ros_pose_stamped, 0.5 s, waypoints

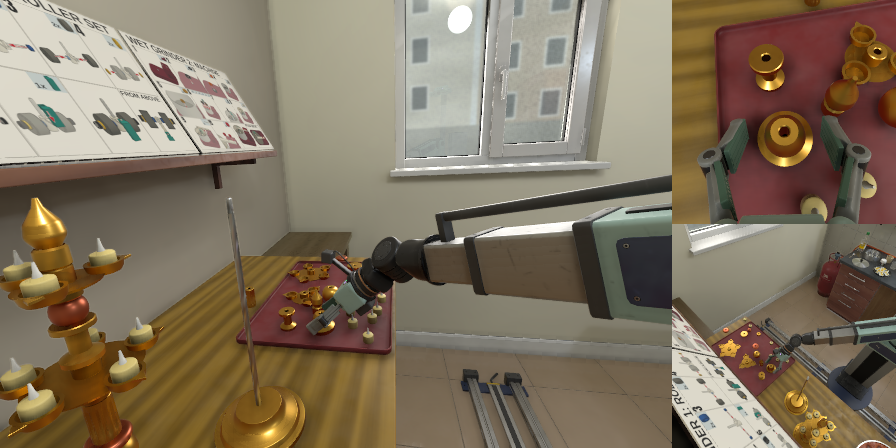R 638 -466 32, 73 -13 -67, -17 -99 0, 73. Camera 474 121 403, 19 -95 -25, -98 -18 -6
pose: {position: {x: 0.6384, y: -0.4657, z: 0.0319}, orientation: {x: 0.910, y: -0.077, z: 0.406, w: 0.036}}
gripper: {position: 0.0730}

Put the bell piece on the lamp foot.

pose: {position: {x: 0.6378, y: -0.4656, z: 0.0197}, orientation: {x: 0.911, y: -0.077, z: 0.405, w: 0.036}}
